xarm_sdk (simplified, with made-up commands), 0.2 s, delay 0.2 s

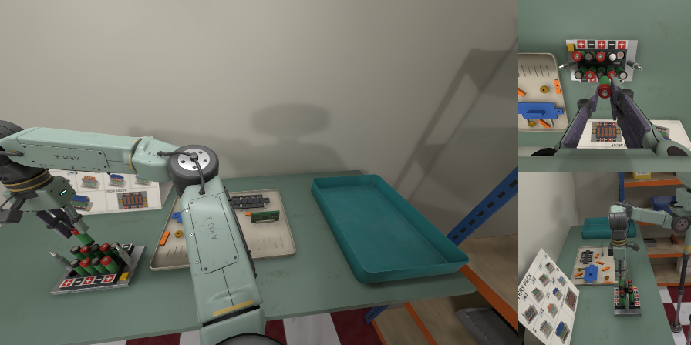R 596 437 171, -1 0 -100, 1 100 0, 19. Base. Camera 243 -11 562, 81 -10 -58, -12 -99 0
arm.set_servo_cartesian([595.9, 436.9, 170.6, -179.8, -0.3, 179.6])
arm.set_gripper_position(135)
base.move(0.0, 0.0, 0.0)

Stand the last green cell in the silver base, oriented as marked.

arm.set_servo_cartesian([568.5, 462.5, 174.4, -180.0, -0.1, 218.0])
arm.set_gripper_position(0)
